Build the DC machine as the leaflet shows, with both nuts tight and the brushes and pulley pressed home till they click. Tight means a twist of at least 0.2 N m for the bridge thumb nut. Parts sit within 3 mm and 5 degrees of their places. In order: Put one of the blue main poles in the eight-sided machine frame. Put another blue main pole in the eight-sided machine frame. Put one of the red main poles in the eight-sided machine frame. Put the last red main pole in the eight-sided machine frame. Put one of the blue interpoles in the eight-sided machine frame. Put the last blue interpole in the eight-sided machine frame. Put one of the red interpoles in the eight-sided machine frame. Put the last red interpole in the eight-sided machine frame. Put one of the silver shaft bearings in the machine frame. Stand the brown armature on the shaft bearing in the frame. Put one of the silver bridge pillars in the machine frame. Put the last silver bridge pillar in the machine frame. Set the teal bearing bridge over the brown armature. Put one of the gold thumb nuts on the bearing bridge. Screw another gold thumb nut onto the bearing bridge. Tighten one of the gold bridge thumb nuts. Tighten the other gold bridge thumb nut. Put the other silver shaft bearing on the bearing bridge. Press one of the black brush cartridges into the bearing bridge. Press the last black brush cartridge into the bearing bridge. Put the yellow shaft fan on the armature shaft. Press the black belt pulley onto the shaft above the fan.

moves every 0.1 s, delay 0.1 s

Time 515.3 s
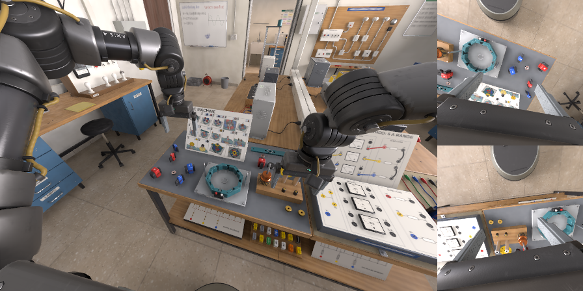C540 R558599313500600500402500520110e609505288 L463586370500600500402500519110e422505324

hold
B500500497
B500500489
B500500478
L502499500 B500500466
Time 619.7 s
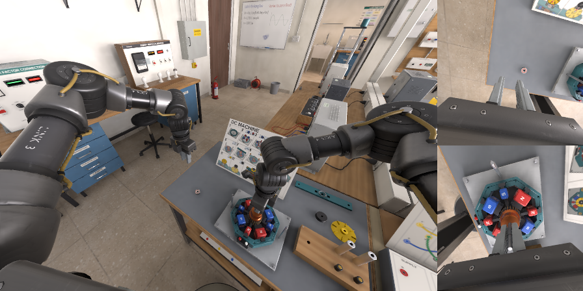C540 R540643319500600500558500582010e592544311 L462627371500600500582500442025e419532335

R500503499
R500503500e499501500
R499502500e500501500
R499500500501500500500e500500500
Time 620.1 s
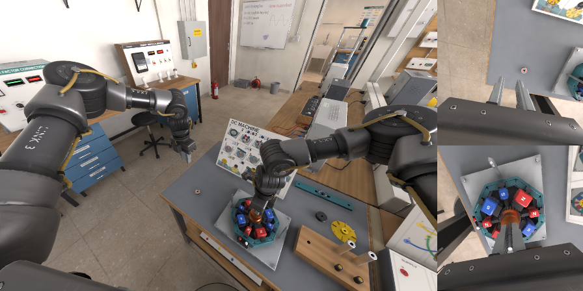C540 R540645319500600500558500582010e592545311 L462627371500600500582500442025e419531335

Re501499500
hold
hold
R500498500
R500501500500500501514
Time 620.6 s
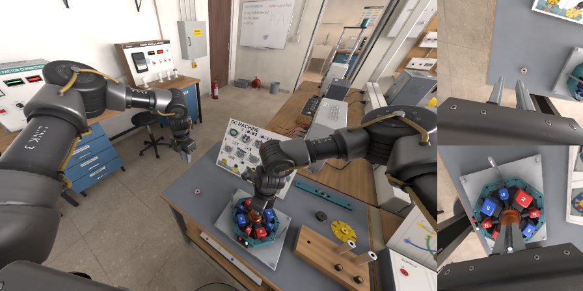C540 R540645319500600500558500582010e592546311 L462627371500600500582500442025e419531335

hold
hold
R500500499
hold
hold
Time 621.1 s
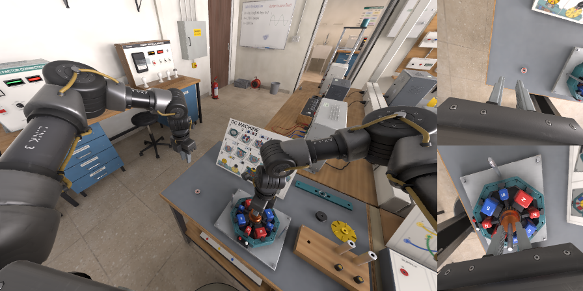C540 R540646319499600500558500582024e593547311 L462627371500600500582500442025e419531335

hold
R500492500e499490499
R500483500
R500475500
R501471499
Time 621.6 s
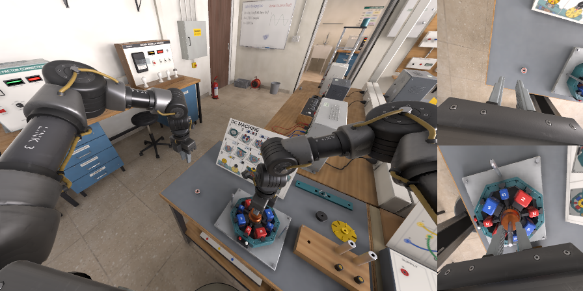C540 R539642319499600500558500582024e592543311 L462627371500600500582500442025e419531335

R500469500
R501469499
R506470497
R513474494500500499514
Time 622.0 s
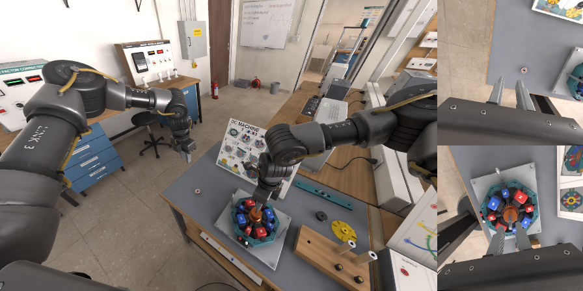C540 R540630319499600501558500582024e594534308 L462626371500600500582500442025e419531335

R524483489
R535494484
R545503480e543499481
R549507478e546502477
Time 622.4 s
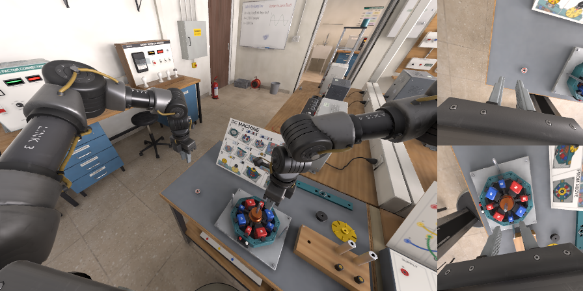C540 R551623314500600501558499582038e608528301 L463627371500600500582500442025e419531335

R550507477e547505473
R550507477e547507469
R550506477e546507465
R550508476e546509461
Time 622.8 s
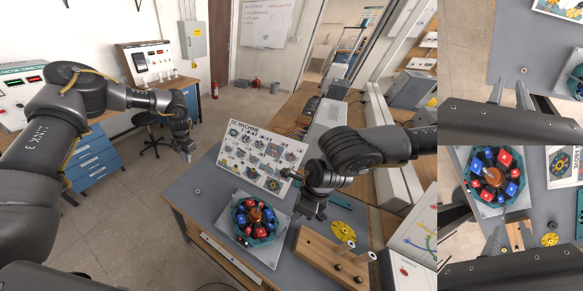C540 R569626305500600501558500582038e622530292 L462627371500600500582500442025e419532335

R551508476e544511457
R550507478e541511454
R550507477e538512450
R550507477
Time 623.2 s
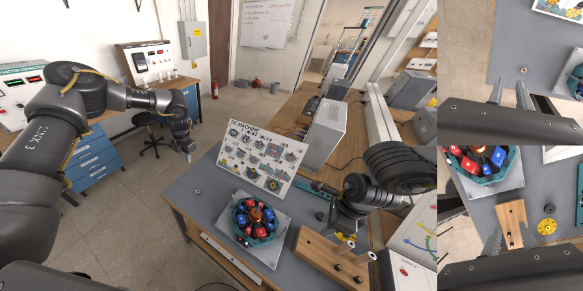C540 R589629296499600501558500582038e641535275 L462627371500600500582500442025e419532335

R550507477
R550507477
R547509479
R540512481
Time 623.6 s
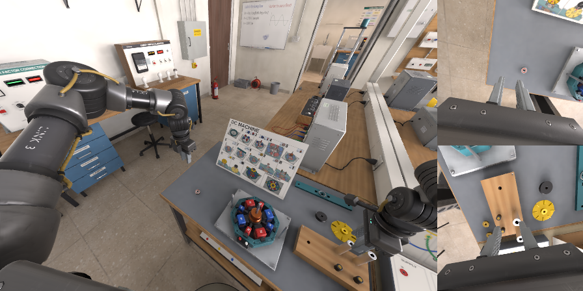C540 R610632286499600501558500582038e654542251 L462627371500600500582500442025e419532335

R528514487499500499500
R515514494
R505509499
R501504500
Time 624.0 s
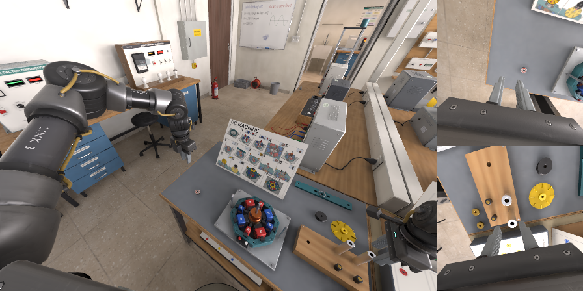C540 R622638281500600500558500582038e658548238 L462627371500600500582500442025e419532336

hold
hold
R501506501
R502513502e499501505
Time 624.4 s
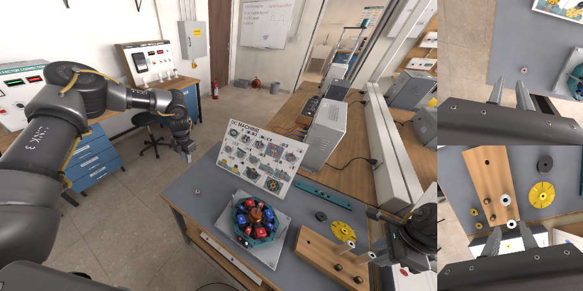C540 R623639281500600500558500582038e659548238 L462627371500600500582500442025e419532335

R502518501
R501519501
R500518499
R500515500e500513502
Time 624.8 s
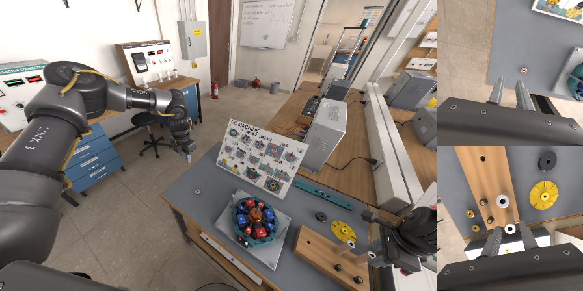C540 R624645281500600500558500582038e658550240 L462627371500600500582500442025e419532335

R500509500
hold
hold
R499499500500500500462
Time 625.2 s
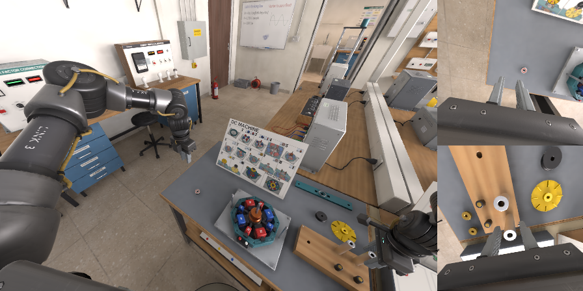C540 R624649281500600500558500582038e658553240 L462627371500600500582500442025e419532335

hold
hold
hold
hold
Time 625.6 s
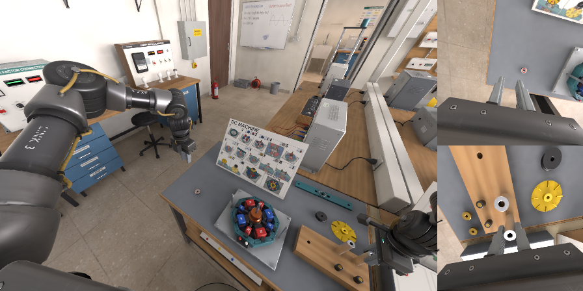C540 R623649281500600500558500582021e658553241 L462627371500600500582500442025e419532335

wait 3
R500493500
R500484500
R500475500
R499468499
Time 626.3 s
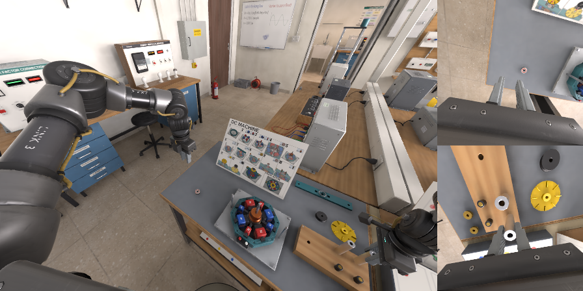C540 R623645281500600500558500582021e659551239 L462627371500600500582500442025e419532335

R498460500
R496454502
R491457503e496474504
R484464505e493467512
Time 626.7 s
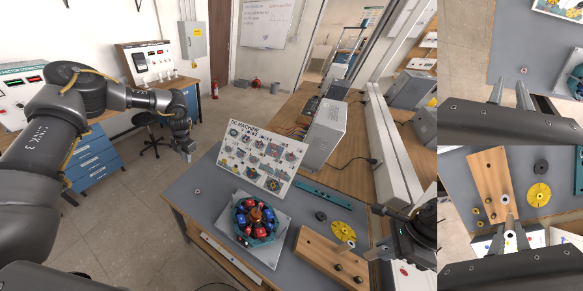C540 R623631281500600500558500582021e659546236 L462627371500600500582500442025e419532335

R476476508e491469521
R469486511e487474531
R461494514e484480541
R454498516e479481549
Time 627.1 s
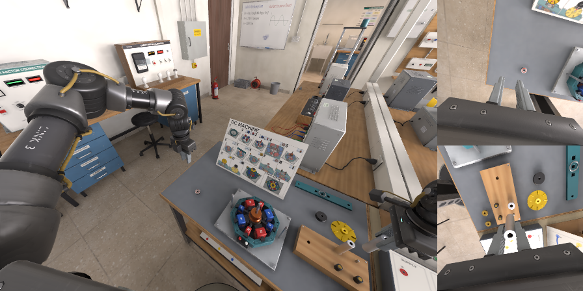C540 R614620285500600500558500582021e655534245 L462627371500600500582500442025e419532335

R451499516e472483553
R450499517e468484553
R449499517e465487551
R449499517e461489549
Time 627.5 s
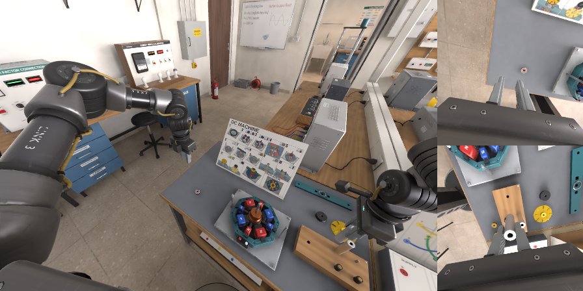C540 R595619291501600500558500582021e644527266 L462627371500600500582500442025e419532335

R450499517e459491546
R452500517e458493542
R456503515e461498536
R462506513e465502530
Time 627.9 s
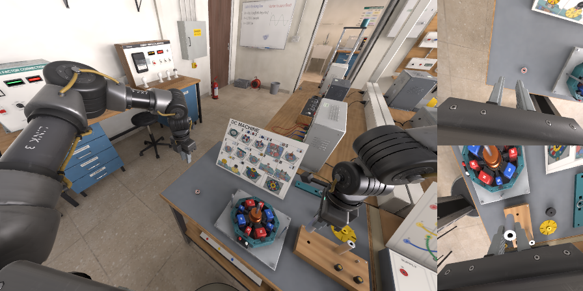C540 R572620299500600500558500582021e623523289 L463627371500600500582500442025e419532335

R475510508e477505520
R487511504e487509513
R497508500e496506505
R500503500e500504502
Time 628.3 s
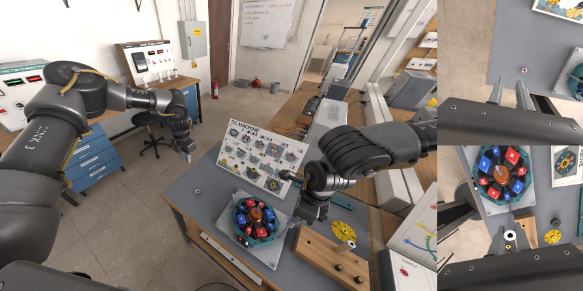C540 R563623302500600500558500582021e616525295 L463627371500600500582500442025e419532335

Re501501500
hold
hold
R500502500
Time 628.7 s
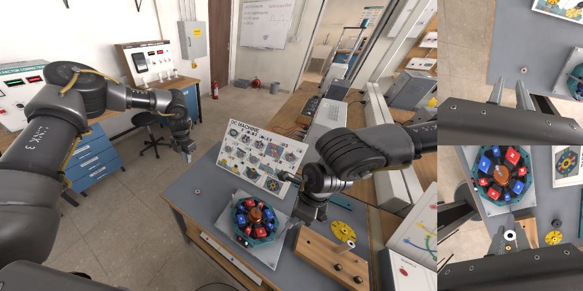C540 R563624302500600500558500582021e616526295 L462627371500600500582500442025e419532335

R501506500
R501507500
R500507500
R500505501
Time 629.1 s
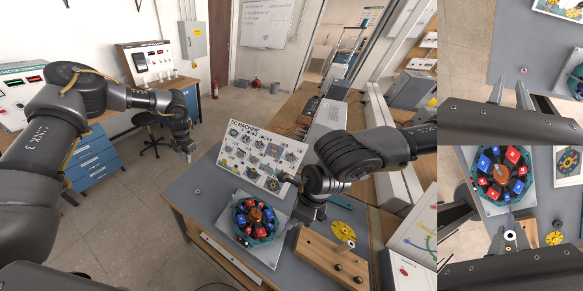C540 R563626302500600500558500582021e616528296 L462627371500600500582500442025e419532335

R500505500
R500507500
R500511499
R500518500
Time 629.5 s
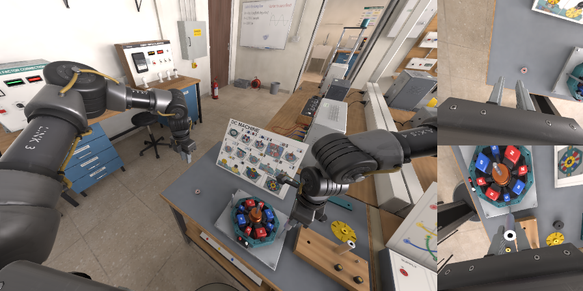C540 R563629302500600500558500582021e616530297 L463627371500600500582500442025e419532335

R500525500
R500529500
R500530500
R499530500e495523507
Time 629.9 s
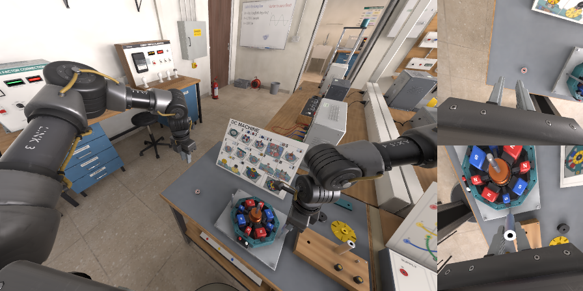C540 R563638302500600500558500582021e615538299 L462627371500600500582500442025e419532335

R500529500
R500528500
R500525500
R500518500
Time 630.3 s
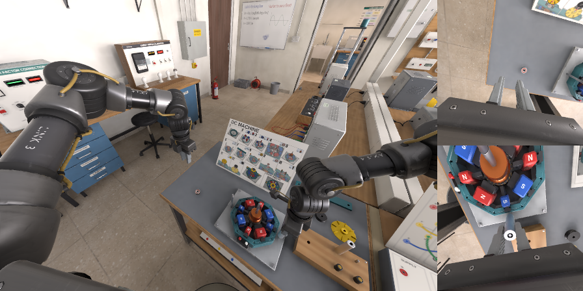C540 R563652302500600500558500582021e614551302 L462627371500600500582500442025e419532335

R500510500
hold
hold
hold
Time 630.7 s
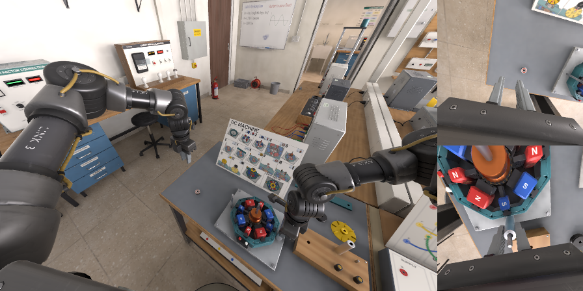C540 R563655302500600500558500582021e614553302 L462627371500600500582500442025e419532335

R500501500
hold
R500501500500500500513
hold
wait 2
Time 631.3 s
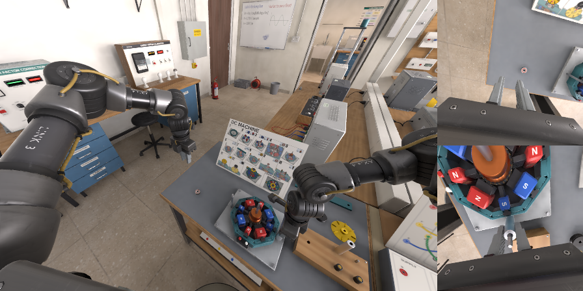C540 R563655302500600500558500582026e614553302 L462627371500600500582500442025e419532335

hold
hold
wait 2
R500491499
R500482499
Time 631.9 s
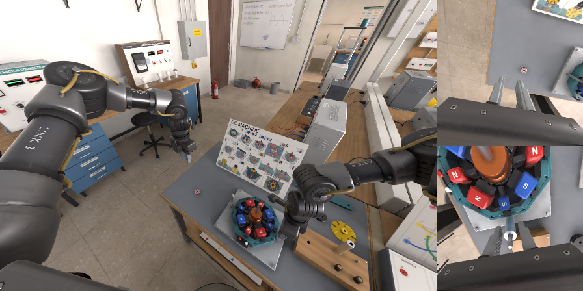C540 R563656302500600500558500582034e614553302 L462627371500600500582500442025e419532335

R500474500
R500471500
R500468500
R503468499
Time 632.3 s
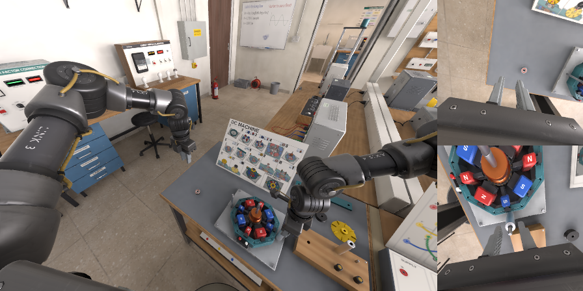C540 R563646302500600500558500582034e615546301 L462627371500600500582500442025e419532335

R510471497e509472488
R520476495500500500504
R534485491
R546495487
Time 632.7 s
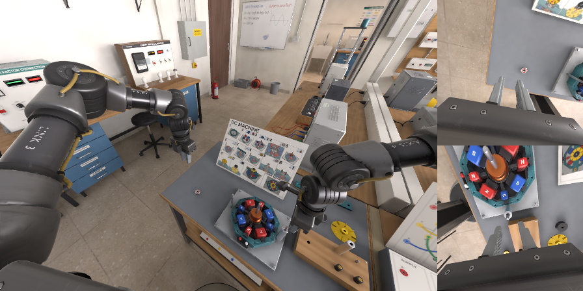C540 R567634301500600500558500582034e619535296 L463627371500600500582500442025e419532335

R554501486
R556502486
R555502485e542505448
R554502485e539506445
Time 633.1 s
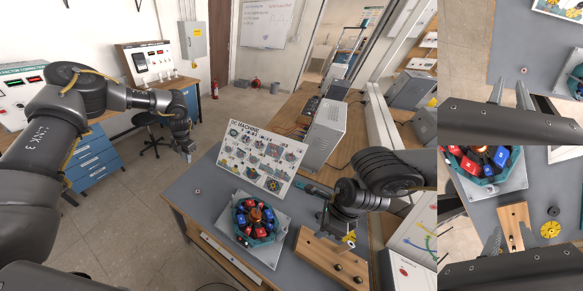C540 R587633296500600500558500582038e638536279 L462627371500600500582500442025e419532335

R550503486e532508448
R545506488e525511455
R531511492e515511471
R517514496
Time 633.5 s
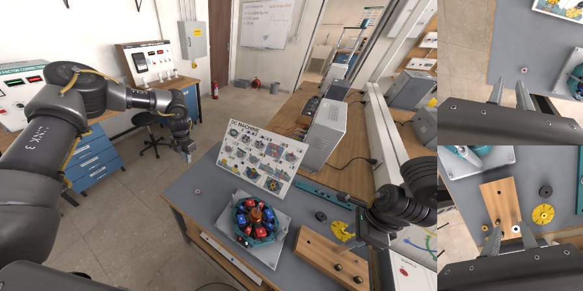C540 R608635290500600500558500582038e652539258 L462627371500600500582500442025e419532335

R506509499
hold
R499500500
hold
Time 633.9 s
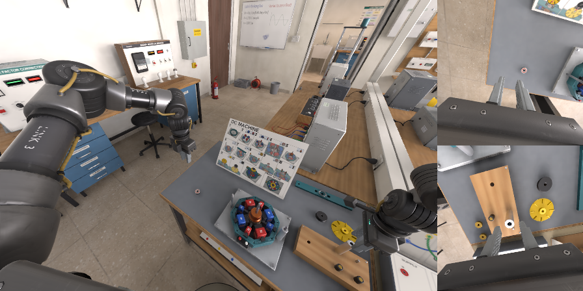C540 R613638289500600500558500582038e653542254 L462627371500600500582500442025e419531335

hold
R500506500
R499513500
R499519500e502519502
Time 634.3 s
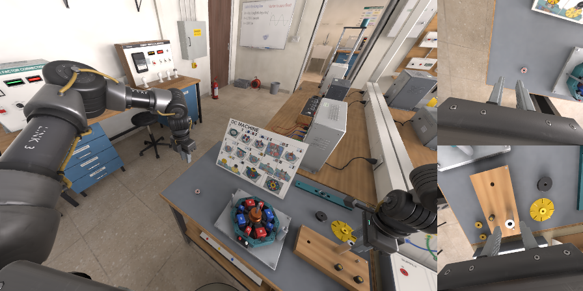C540 R612639289500600500558500582038e653542254 L462627371500600500582500442025e419531335

R500519500e502520501
R500518499e501514502
R500515500
R499509500
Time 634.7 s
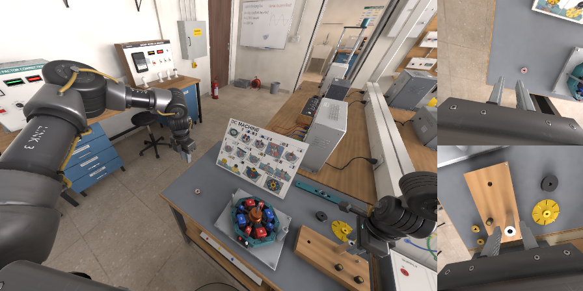C540 R612646289500600500558500582038e653549256 L462627371500600500582500442025e419531335

hold
R500500500
R500500499500499500462
hold
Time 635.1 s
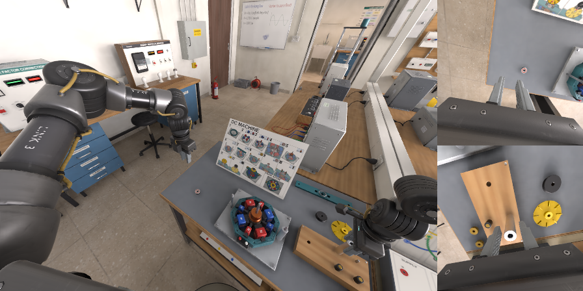C540 R612649289500600500558500582038e653550256 L463627371500600500582500442025e419532335

R500500500500500500500
hold
hold
hold
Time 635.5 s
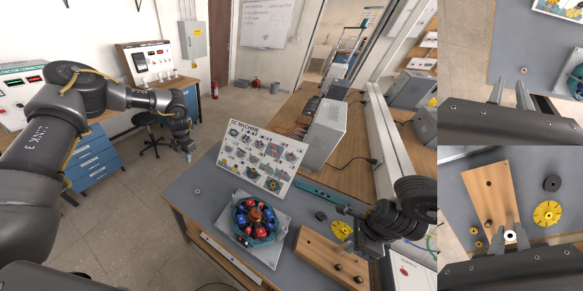C540 R612649289500600500557500582021e653550257 L462627371500600500582500442025e419532335

R500491499
R500482500
R498471501
R493466502500500500500
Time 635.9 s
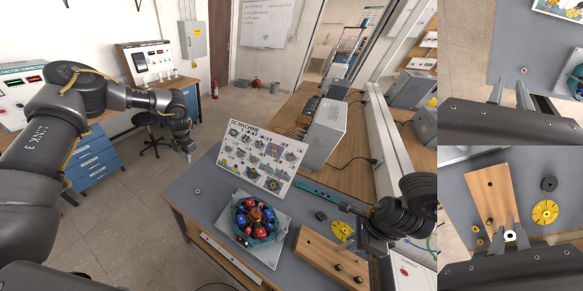C540 R612644289500600500557500582021e654548255 L462627371500600500582500442025e419532335

R483466508
R471470514e484476528
R460475519e476475541
R454478522e471476545
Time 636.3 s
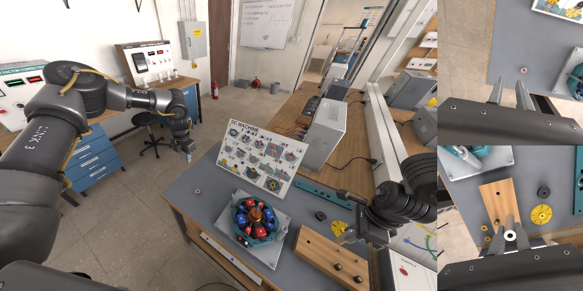C540 R604632293500600501557499582021e651541260 L462627371500600500582500442025e419532336

R451480523e465478546
R451480523
R452480522
R452480522
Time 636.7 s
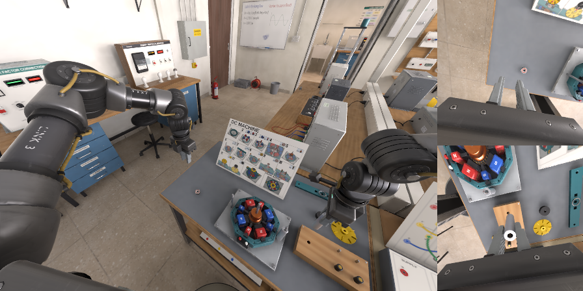C540 R584623302500600500557500582021e637531278 L462627371500600500582500442025e419532335

R452480523
R452480523e456481528
R451480523
R451480523
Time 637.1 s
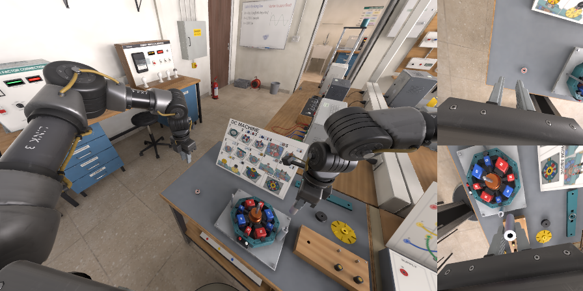C540 R562614313500600500557500582021e615522294 L462627371500600500582500442025e419532335

R451483522
R452486522
R454495522
R455505522e453503518
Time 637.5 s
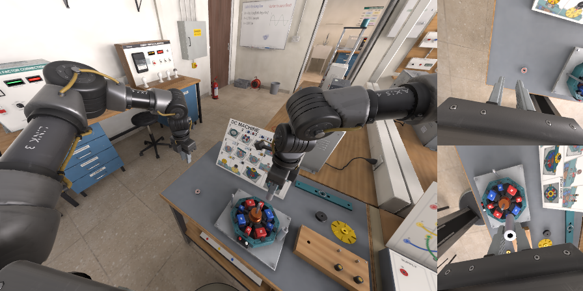C540 R544609321500600500557500582021e601519301 L462627371500600500582500442025e419532335

R454515522
R453520522
R457523521
R462524518
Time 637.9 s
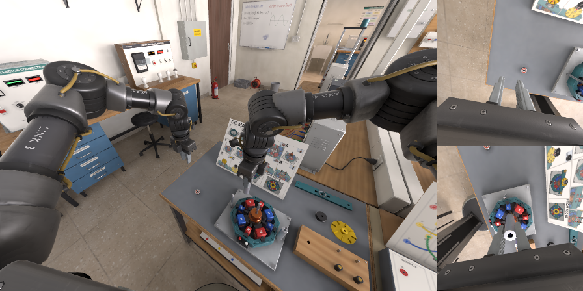C540 R524616331500600499557500582021e576525310 L463627371500600500582500442025e419532335

R475523512
R487519506
R496511503
R500504501
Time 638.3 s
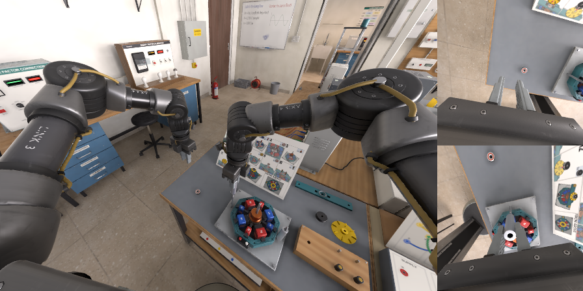C540 R516623335500600500557500582021e569530312 L463627371500600500582500442025e419532335

hold
R501500499
hold
R501502500
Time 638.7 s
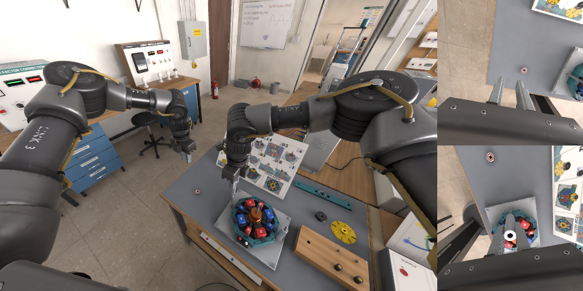C540 R516624335500600500557500582021e568531312 L463627371500600500582500442025e419532335

R501505500
R501506499499500499500
R500506499
R500506500
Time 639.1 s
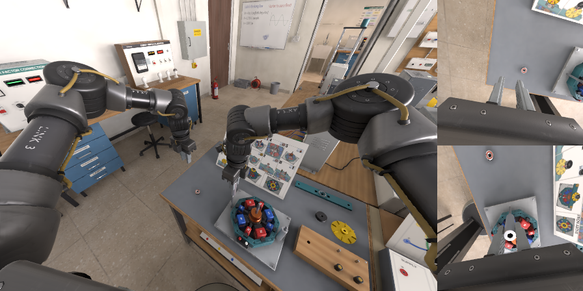C540 R516626335501600499557500582021e568532312 L462627371500600500582500442025e419532335

R500506500
R500506500
R500507500
R500513500
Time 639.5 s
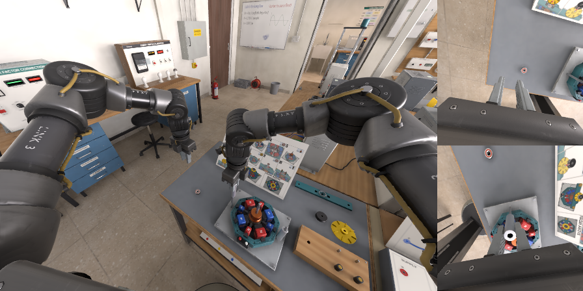C540 R516628335501600499557500582021e567534313 L462627371500600500582500442025e419532335

R500521499
R500528499
R500530499
R500530500
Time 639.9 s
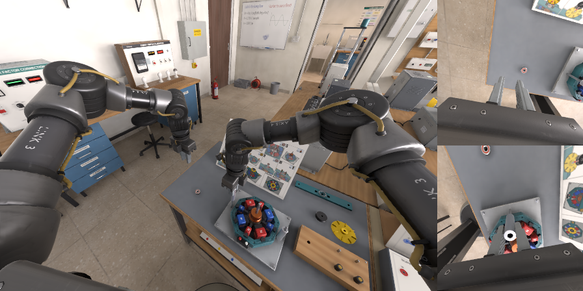C540 R516638335501600499557500582021e567540314 L463627371500600500582500442025e419532335

R500530500
R500530499
R500528500
R500522500
